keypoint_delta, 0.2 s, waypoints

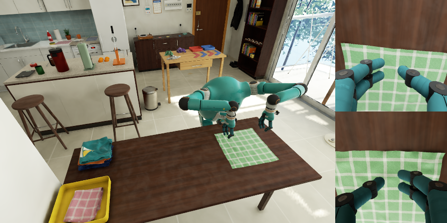R 383 846 887, 1 100 -5, -20 5 98, 20, tips 0 -19 146, 12 18 147, -12 19 147. L 661 842 942, 1 100 -5, 20 -5 -98, 20, tips 0 19 145, 12 -18 147, -12 -18 147. Base. Camera 959, -3 58 82, 100 5 0

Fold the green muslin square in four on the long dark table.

R504488467499500502501500494t500500500i500500500m500501499 L501490472502499496502501496t500500500i500500500m500499500 B500500500
